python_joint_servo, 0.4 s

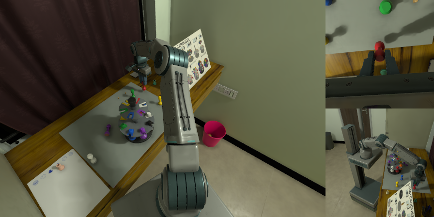R joints 29 58 30 61 -27 68 69, 699 -177 89, -1 -1 -100, 94 34 -1, 21. Torso joints 558. Base. Camera -9 109 697, 56 -34 -75, -52 -85 0
arm.servo_j([0.514, 1.005, 0.520, 1.064, -0.479, 1.186, 1.202])
arm.gripper.move(0.021)
torso.move(0.558)
base.move(0.000, 0.000, 0.000)

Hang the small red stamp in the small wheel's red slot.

arm.servo_j([0.618, 0.767, 0.629, 1.378, -0.469, 1.157, 1.096])
arm.gripper.move(0.015)
